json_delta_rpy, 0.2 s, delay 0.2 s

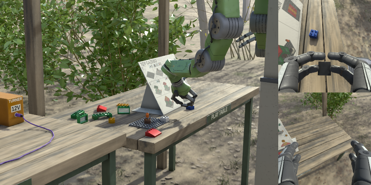R 354 -619 339, 77 -26 -58, -31 -95 1, 126, tips 18 -74 147, 18 74 147, -18 74 147, -18 -74 147. L 426 -103 66, 3 -63 -78, -100 -5 0, 3, tips 18 13 126, 18 -6 123, -18 -21 130, -18 21 130. Base. Camera -768 1722 585, 62 -75 -21, -77 -64 0

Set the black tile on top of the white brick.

{"left": {"position": {"x": 2.2, "y": 41.8, "z": 1.0}, "rotation": {"roll": 0.0, "pitch": -0.1, "yaw": 0.5}, "grip": 0.01, "index": {"index_x": 0.0, "index_y": -0.4, "index_z": 1.2}}}
